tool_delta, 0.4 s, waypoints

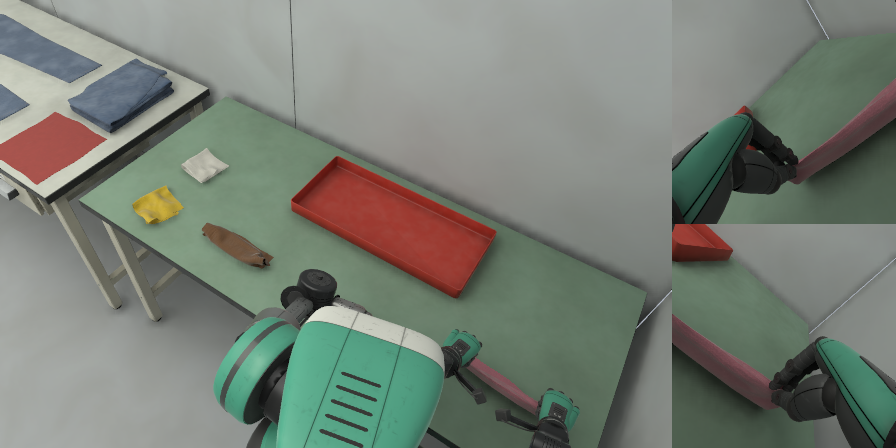R 524 1188 457, 19 95 23, 51 -30 80, 0, tips 16 40 124, 25 49 125, 6 49 125, -10 43 56, -22 42 51. L 359 1190 587, 18 96 21, -67 27 -69, 0, tips 16 -41 125, 24 -51 126, 6 -49 124, -10 -43 56, -22 -42 51. Base. Camera 1274, 2 76 65, 100 -3 0

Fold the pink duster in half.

R502478514497499500500t505538479i493482490m497483488r500500500l501499500 L502521514503501500500t505461478i494521490m499516490r500500500l500500500 B500500500
